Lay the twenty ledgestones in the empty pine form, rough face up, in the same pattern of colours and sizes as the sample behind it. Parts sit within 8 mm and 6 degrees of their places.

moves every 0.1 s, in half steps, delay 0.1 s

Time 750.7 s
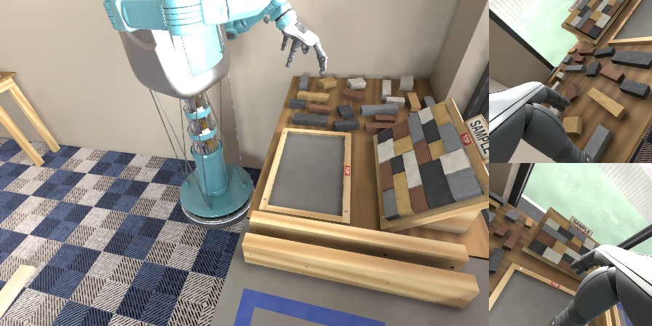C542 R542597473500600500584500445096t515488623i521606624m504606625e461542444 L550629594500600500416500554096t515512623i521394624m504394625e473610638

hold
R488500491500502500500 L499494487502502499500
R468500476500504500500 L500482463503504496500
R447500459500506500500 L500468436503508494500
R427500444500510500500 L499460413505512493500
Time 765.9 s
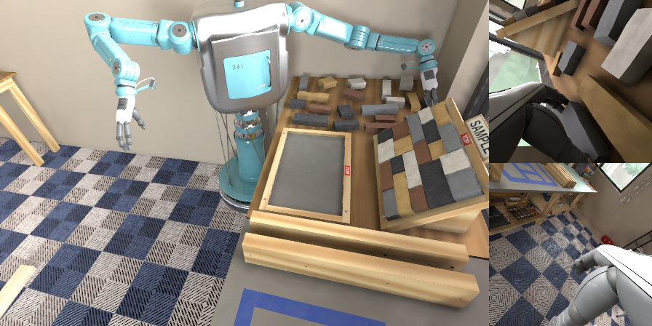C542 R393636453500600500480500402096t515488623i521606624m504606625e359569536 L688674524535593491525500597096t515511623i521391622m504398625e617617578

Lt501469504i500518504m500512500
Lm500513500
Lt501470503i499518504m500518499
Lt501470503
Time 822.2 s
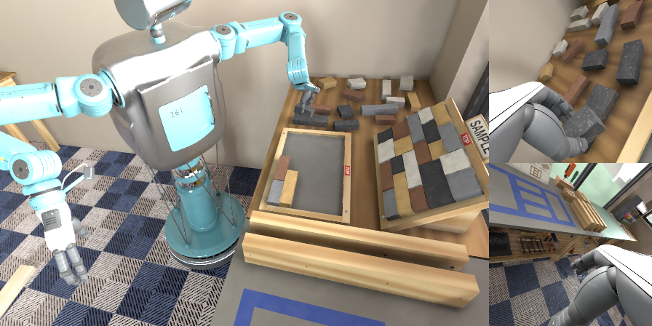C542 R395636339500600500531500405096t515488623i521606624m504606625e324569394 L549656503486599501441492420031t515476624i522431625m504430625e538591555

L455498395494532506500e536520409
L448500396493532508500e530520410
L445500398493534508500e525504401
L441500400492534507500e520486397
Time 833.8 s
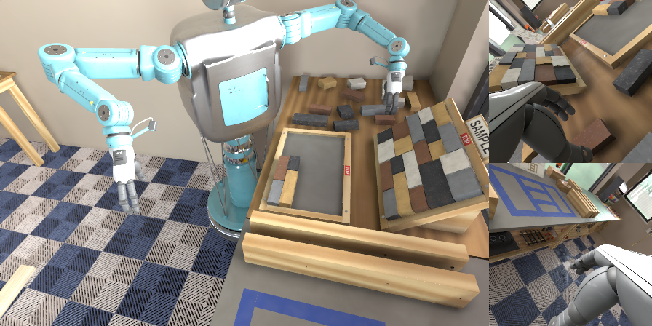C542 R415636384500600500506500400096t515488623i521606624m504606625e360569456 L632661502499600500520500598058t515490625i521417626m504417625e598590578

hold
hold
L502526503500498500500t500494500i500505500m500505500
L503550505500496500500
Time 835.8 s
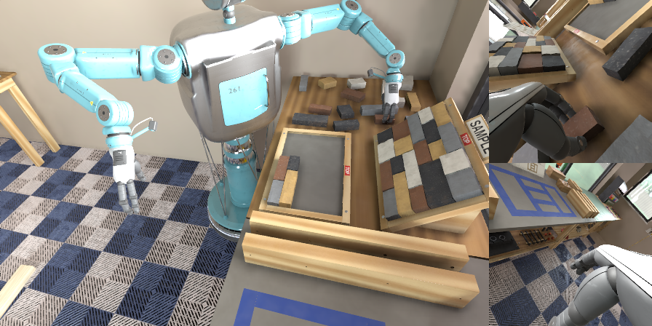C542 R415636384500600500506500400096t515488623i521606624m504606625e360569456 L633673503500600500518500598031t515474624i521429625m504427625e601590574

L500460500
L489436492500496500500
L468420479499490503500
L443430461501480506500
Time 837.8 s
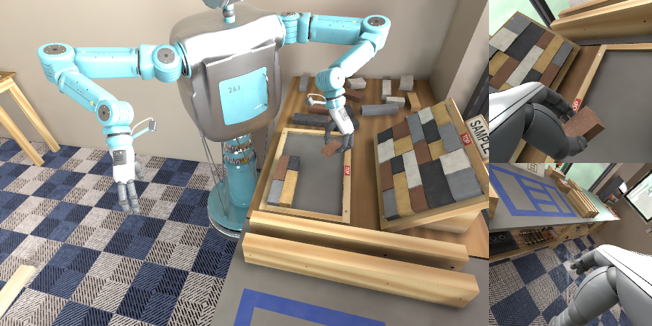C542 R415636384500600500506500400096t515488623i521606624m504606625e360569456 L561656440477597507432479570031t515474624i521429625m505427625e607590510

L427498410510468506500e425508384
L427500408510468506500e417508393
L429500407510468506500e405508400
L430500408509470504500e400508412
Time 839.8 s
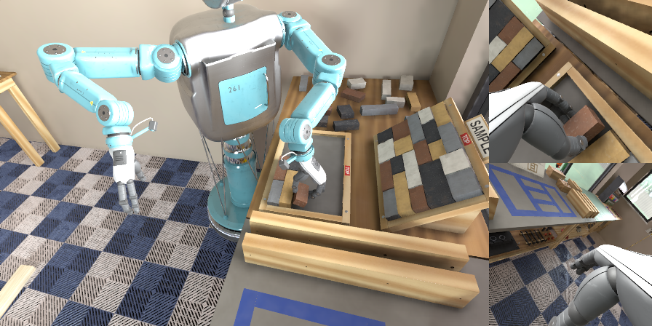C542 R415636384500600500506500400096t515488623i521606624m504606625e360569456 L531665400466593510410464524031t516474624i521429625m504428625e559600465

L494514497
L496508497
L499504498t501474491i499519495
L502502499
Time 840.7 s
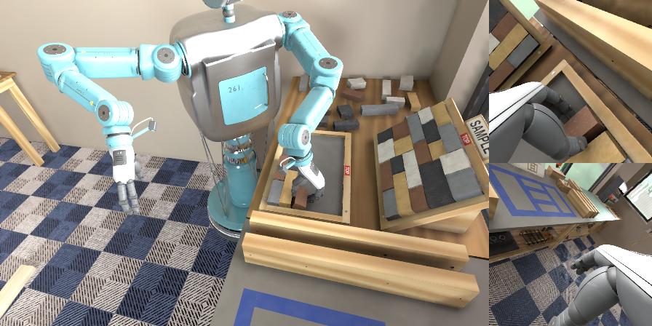C542 R415636384500600500506500400096t515488623i521606624m504606625e360569456 L530669399466593510410464524031t516474624i521429625m504428625e557602465

Lt500501500i500499500m500499500
Lt500501500m500499500
Lt500502500i500498500m500498500
Lt500502500i500498500m500498500
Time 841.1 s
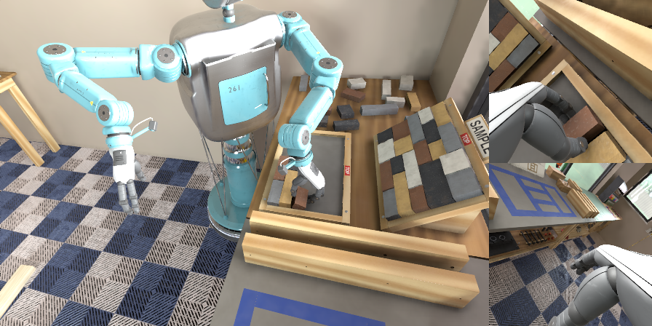C542 R415636384500600500506500400096t515488623i521606624m504606625e360569456 L530669399466593510410464524034t516476624i521427625m504426625e557602465

Lt500508500i500495500m500495500
Lt500510500i500495500m500495500
Li500497500m500498500
Lt500503500
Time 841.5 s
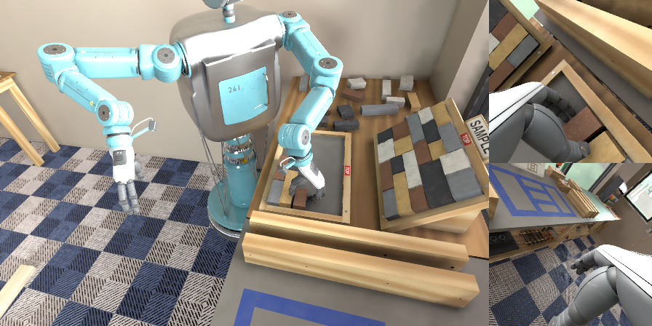C542 R415636384500600500506500400096t515488623i521606624m504606625e360569456 L530669399466593510410464524048t515484624i522422625m504421625e557602465

hold
L498498501
L497498502
L492498502
L489500504
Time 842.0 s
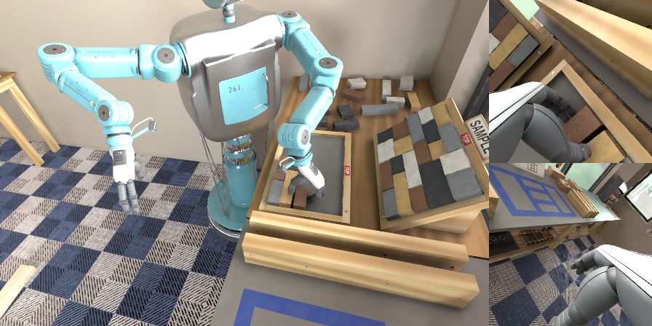C542 R415636384500600500506500400096t515488623i521606624m504606625e360569456 L529668399466593510410464524049t515485624i522421625m504421625e557602465

L489500504
L492500502
L496500500i499501500
hold
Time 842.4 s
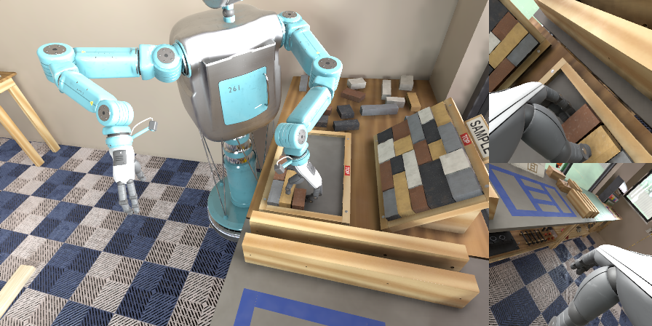C542 R415636384500600500506500400096t515488623i521606624m504606625e360569456 L528668400466593510410464524049t515485624i522421625m504421625e556602465

hold
hold
L502474499t500505500i500495500m500495500
L509452504
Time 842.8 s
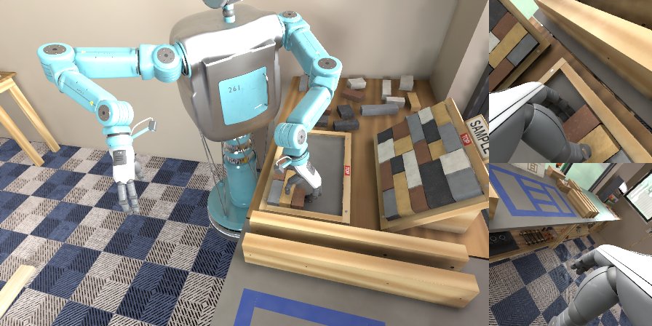C542 R415636384500600500506500400096t515488623i521606624m504606625e360569456 L527668400466593510410464524049t515485624i521422625m504421625e556602465

L531448531499500498500
L553462562498502497500t500501500
L567478582500502496500e605484549
L571490589500502496500e601488558
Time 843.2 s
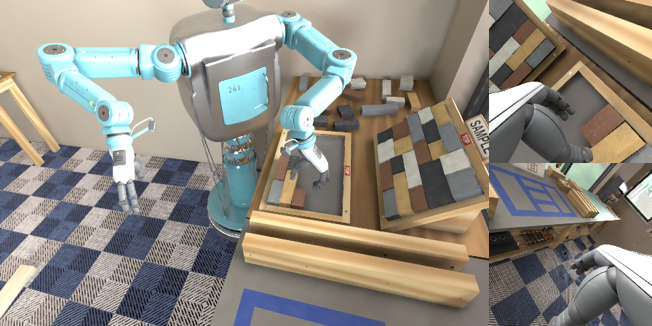C542 R415636384500600500506500400096t515488623i521606624m504606625e360569456 L535659408468594509409466525058t515490624i521417625m504416625e568598468

L570498592499502494500e595492566
L571500593e586496571
L573500592500500496500e580494577
L573502592499502494500e571494582
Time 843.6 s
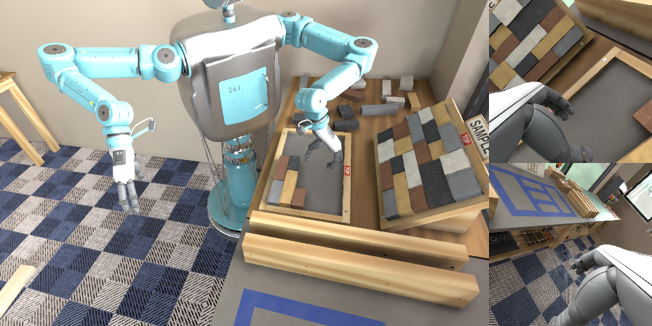C542 R415636384500600500506500400096t515488623i521606624m504606625e360569456 L550658427471595508408470527058t515490624i521417625m504416625e588596482

L572502591499502494500e565492587
L570500592500502496500
L570500592502502495500
L569500590502502495500
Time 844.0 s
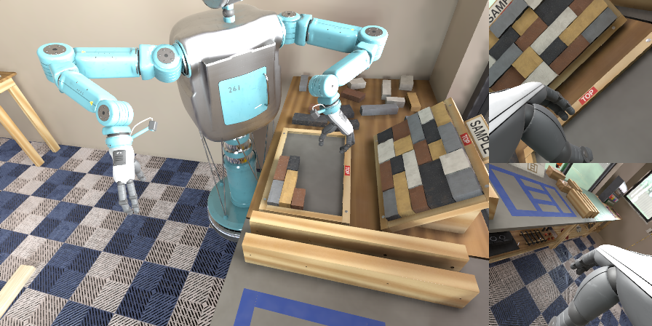C542 R415636384500600500506500400096t515488623i521606624m504606625e360569456 L565658446475597506408474528058t515490624i521417625m504416625e602595500

L571500589499500494500
L572500591499500494500e529486617
L572500591499502494500e518484623
L569500590499502494500e509482626
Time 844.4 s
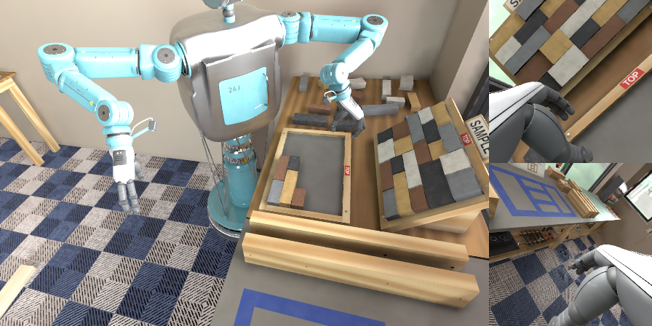C542 R415636384500600500506500400096t515488623i521606624m504606625e360569456 L578658463479598506407478529058t515490624i521417625m504416625e610593524

L569502590500502496500
L571500589500502496500
L572498591499502494500
L570500592499500494500
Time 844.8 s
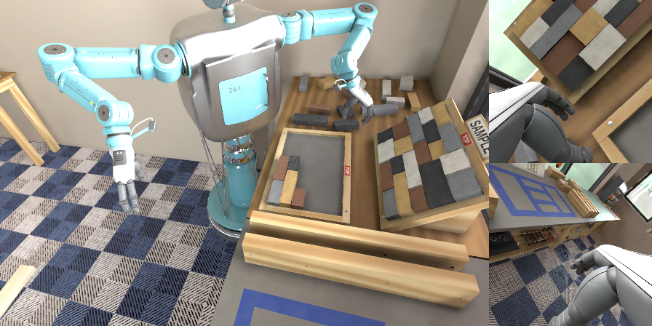C542 R415636384500600500506500400096t515488623i521606624m504606625e360569456 L595658484483598505407482531058t515490624i521417625m504416625e609590552

L570500592499500494500
L571500589499502494500
L572500591499502494500
L572500591499500494500e432486587
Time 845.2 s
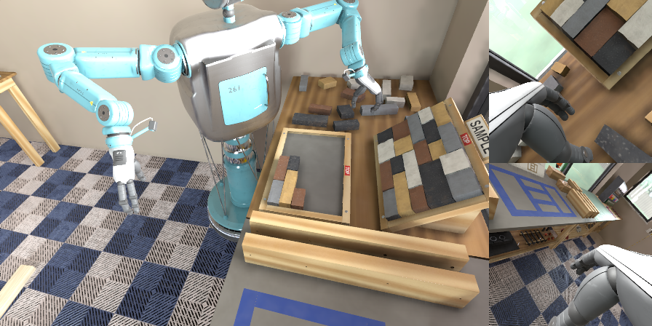C542 R415636384500600500506500400096t515488623i521606624m504606625e360569456 L608658501487599504406486532058t515490624i521417625m504416625e599586577

L572500591499500494500
L571500589497502495500
L569500590499502494500
L569498590499502494500
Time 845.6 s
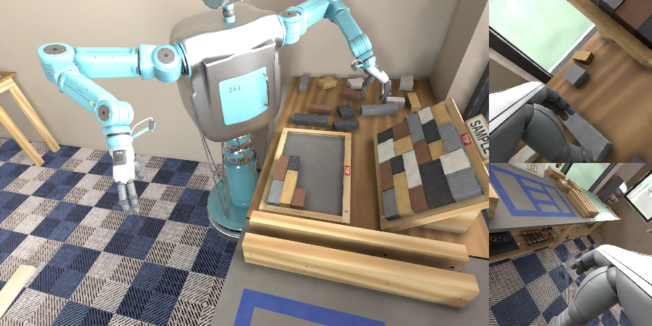C542 R415636384500600500506500400096t515488623i521606624m504606625e360569456 L625658522491600502406491534058t515490624i521417625m504416625e585583593

L570500592499502494500e460484527
L572500591499500494500e470486519
L571504589499500494500e481486511
L571506589499502494500e494482501
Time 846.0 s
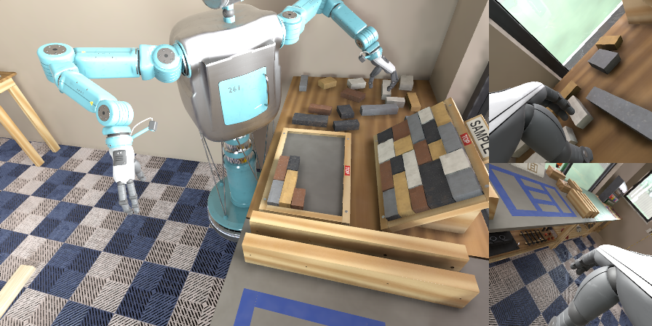C542 R415636384500600500506500400096t515488623i521606624m504606625e360569456 L640658541495600502406495534058t515490624i521417625m504416625e577579599

L567510586499502494500e503486496
L561512580499502494500e511490491
L550510564e512502493
L537506546500500496500e509506495
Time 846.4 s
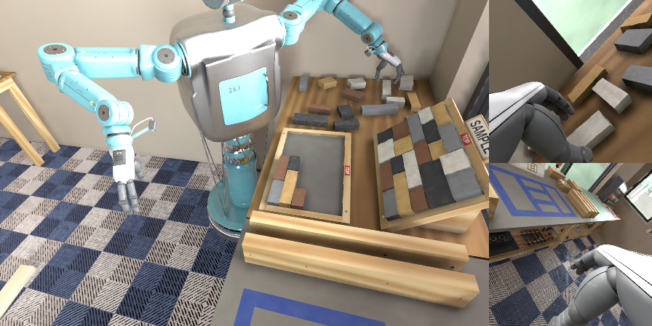C542 R415636384500600500506500400096t515488623i521606624m504606625e360569456 L653660558499600500407499536058t515490624i521417625m504416625e577575598

L521502525e503504498
hold
hold
hold
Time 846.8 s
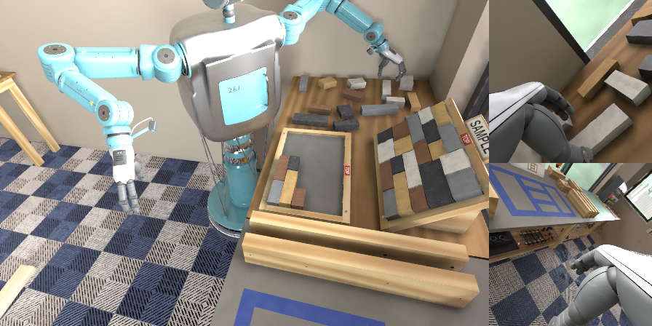C542 R415636384500600500506500400096t515488623i521606624m504606625e360569456 L657661563500600500407500536058t515490624i521417625m504416625e578576598

hold
L500526500t500496500i500503500m500503500
L501548502t500494500i500505500m500505500
L500550500501500502500m500505500
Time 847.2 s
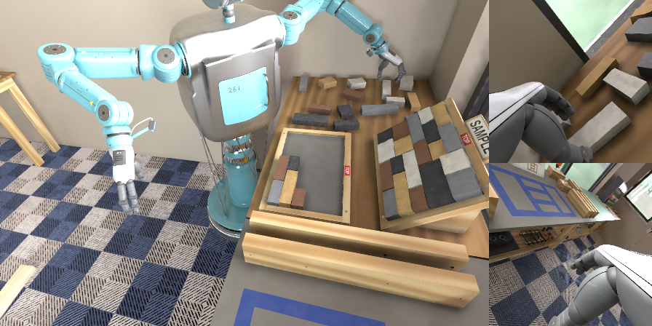C542 R414636384500600500506500400096t515488623i521606624m504606625e360569456 L657664563500600500407500536055t515488624i521418625m504418625e579577597

L500536500t500495500i500505500m500505500
L498524501t500496500i500505500m500505500
L501518502i500505500m500505500
L500514500t500497500i500505500m500505500
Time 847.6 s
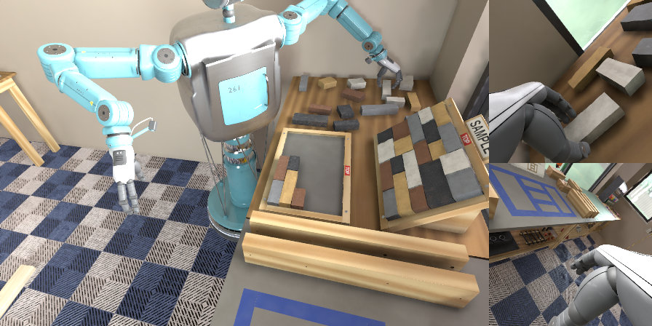C542 R415636384500600500506500400096t515488623i521606624m504606625e360569456 L657671563500600501407500536043t515482624i521425625m504424625e582579595

L500508500t500497500i500505500m500505500
Lt500497500i500502500m500505500
L498502501t500496500i501500500m500499500
hold
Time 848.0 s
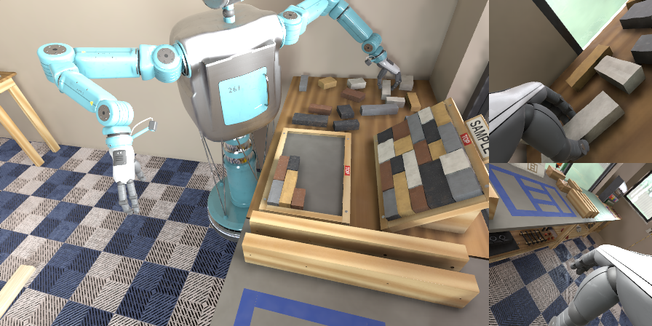C542 R415636384500600500506500400096t515488623i521606624m504606625e360569456 L657673563500600500407500536035t516479624i521428626m504429625e583580594

Lt500501500i500501500m500501500
Lt500491498i499508498m500506499
Lt501480495i499515496m500509498
Lt502473492i499519495m500510497
hold
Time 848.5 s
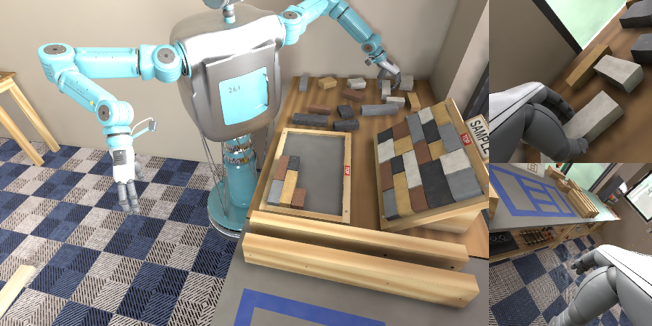C542 R415636384500600500506500400096t515488623i521606624m504606625e360569456 L657673563500600501407500536031t515476624i521431625m504430625e583580594

Lt502473492i500518495m500510497
L500486500
L500460500t502473491
L493436488
L476420465498498501500e468472520
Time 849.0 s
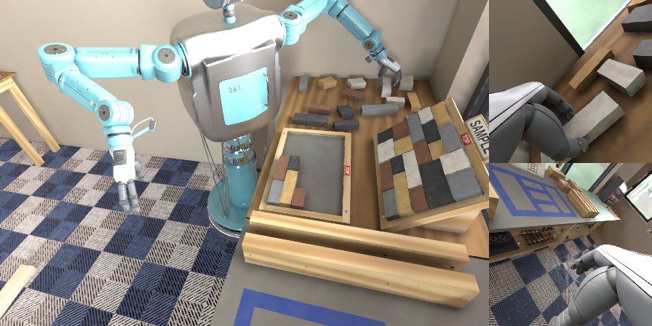C542 R415636384500600500506500400096t515488623i521606624m504606625e360569456 L657668563500600501406499535031t515476624i521431625m504430625e582579595

L459430438499498503500e470478517
L446454420500500504500e483492510
L437480409503500505500e494506506
L434490406
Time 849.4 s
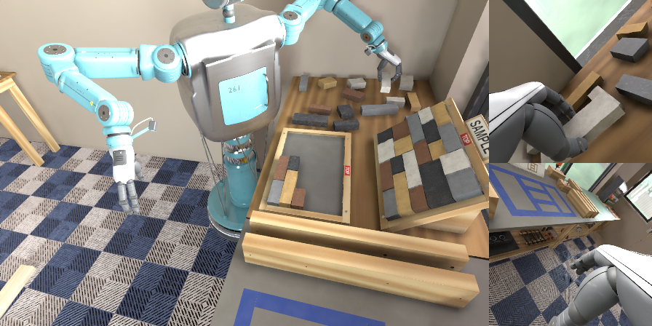C542 R415636384500600500506500400096t515488623i521606624m504606625e360569456 L648656549497600501406497535031t515476624i521431625m504430625e576574599

L433496405500498504500
L433498405499500507500
L433500405501500506500
L432500407501500506500
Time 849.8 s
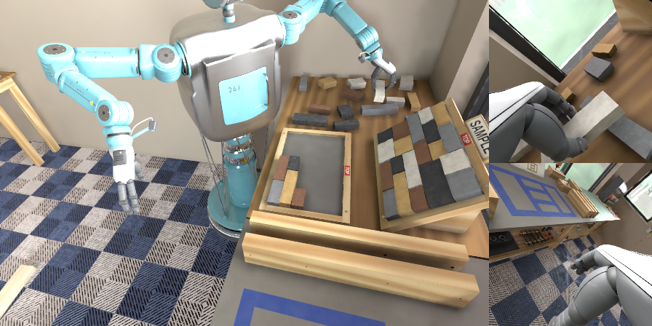C542 R415636384500600500506500400096t515488623i521606624m504606625e360569456 L633656530494600502406494534031t515476624i521431625m504430625e579577597

L432498407501498506500e549528461
L432498407501498506500
L432498407501500506500
L432498407501500506500
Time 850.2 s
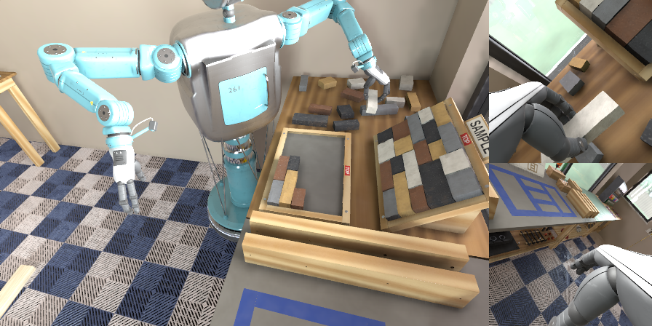C542 R415636384500600500506500400096t515488623i521606624m504606625e360569456 L619656510490599503406490533031t515476624i521431625m504430625e590582589

L430498408501500506500
L428498409502500508500
L428498409502500508500
L428500409501498506500
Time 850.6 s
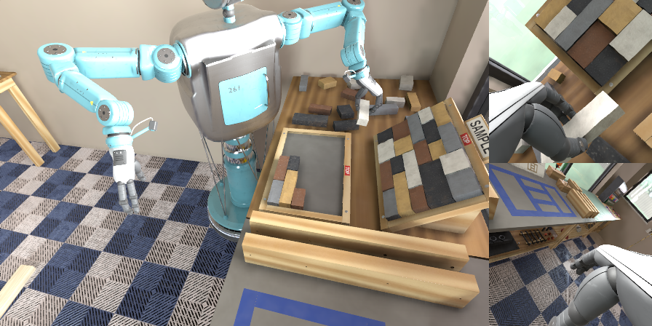C542 R415636384500600500506500400096t515488623i521606624m504606625e360569456 L604656491486599504407485533031t515476624i521431625m504430625e603587570

L428498409501498506500e534520373
L427498410502500508500e522514368
L428498412502500508500
L426500413502500508500
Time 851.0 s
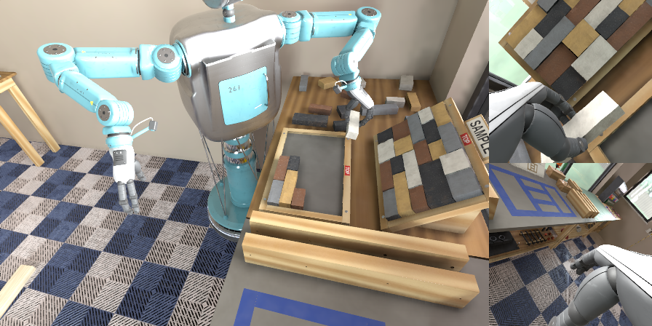C542 R415636384500600500506500400096t515488623i521606624m504606625e360569456 L589656472481598506407480532031t515476624i521431625m504430625e611591544

L424498414502498508500
L422496415502498508500
L421498416502500508500e468510385
L421498416500500509500e460506392
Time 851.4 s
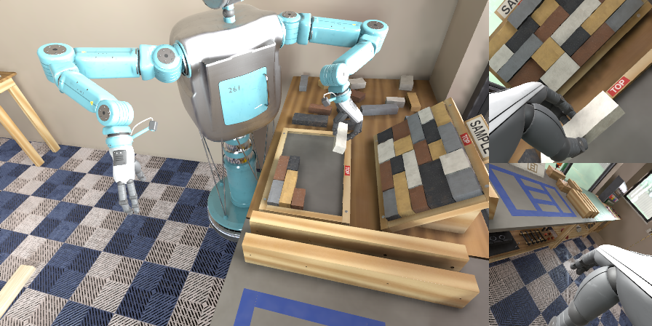C542 R415636384500600500506500400096t515488623i521606624m504606625e360569456 L573656454475597508408474530031t515476624i521431625m504430625e608595518

L420498419503498510500e454508397
L417498422503498510500e447510406
L416498428501498511500e443510415
L416498432501498511500e442508425
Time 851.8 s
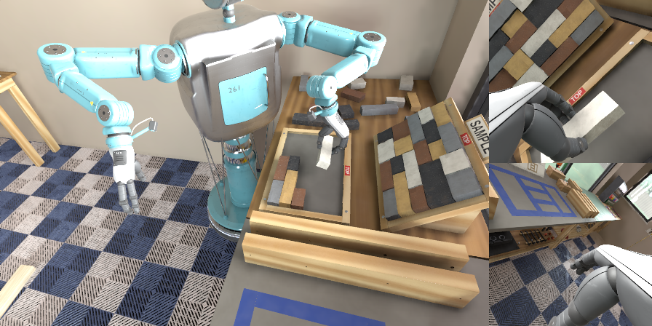C542 R415636384500600500506500400096t515488623i521606624m504606625e360569456 L557656440470595510409468528031t515476624i521431625m504430625e599597496

L426500445501498511500e447508438
L442500462503500510500
L463498479501500506500
L483498491t503473491m501511496
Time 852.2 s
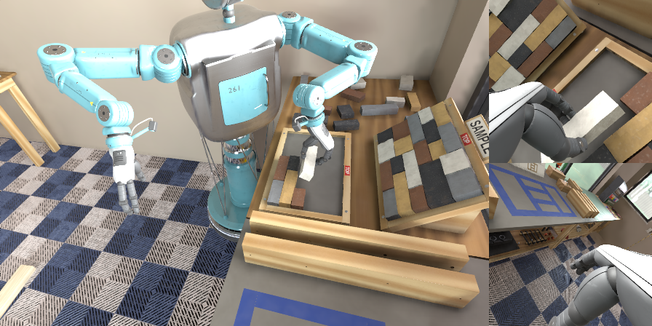C542 R415636384500600500506500400096t515488623i521606624m504606625e360569456 L541656428462592512412460527031t515476624i521431625m504430625e588599482

L496498497
hold
hold
L503512501501498502500
L504526500
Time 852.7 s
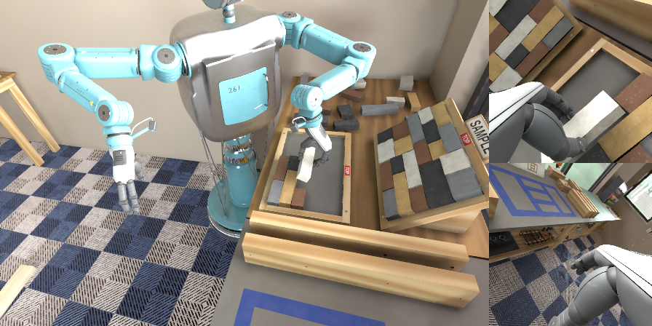C542 R415636384500600500506500400096t515488623i521606624m504606625e360569456 L539656427462592511412460527031t516476624i522431625m504430625e586600481

L504536500
L502536499
L495532498
L494526497
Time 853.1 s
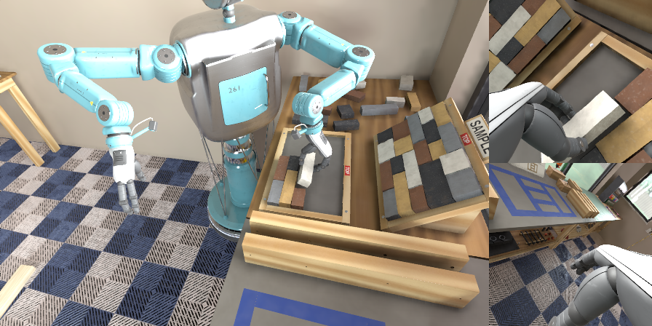C542 R415636384500600500506500400096t515488623i521606624m504606625e360569456 L540663427461591511412459525031t516476624i522431625m504430625e586603482

L495518496
L496512497
L496506497
L499504498
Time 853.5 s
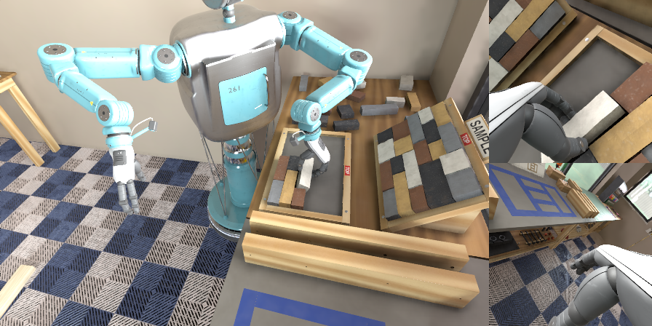C542 R415636384500600500506500400096t515488623i521606624m504606625e360569456 L539668426461591511412459526031t516476624i522431625m504430625e584606481

hold
hold
L501502502t502479494i499514496m500508497
Lt501493499i500505499m500503499
Lt500501500i500499500m500499500
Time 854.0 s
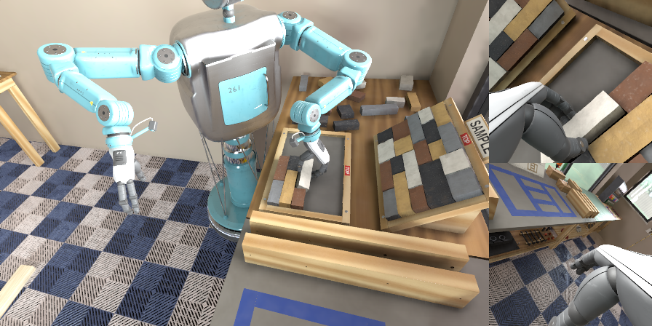C542 R415636384500600500506500400096t515488623i521606624m504606625e360569456 L539669426461591511412460526031t516477624i521431625m504430625e584606481

Li500498500m500498500
Lt500500499i500497500m500497500
L500500500t500501500i500497500m500497500
Lt500505500i500495500m500495500
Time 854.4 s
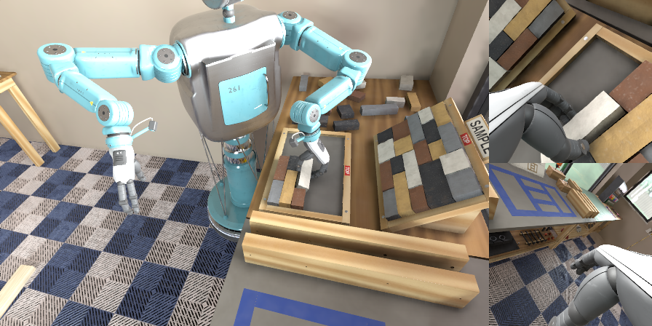C542 R415636384500600500506500400096t515488623i521606624m504606625e360569456 L539669426461591511412459526037t516480624i522428625m504428625e584606481

Lt499505500
Lt499504500i500497500m500497500
hold
Lt500499500
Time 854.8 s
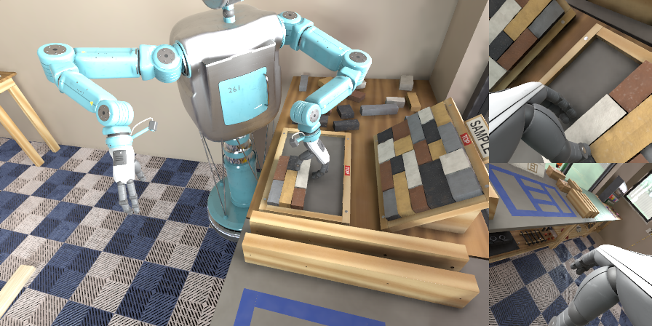C542 R415636384500600500506500400096t515488623i521606624m504606625e360569456 L539669426461591511412459526046t515485624i522424625m504423625e584606481

L500496500
L496492500
L490494503
L486498503
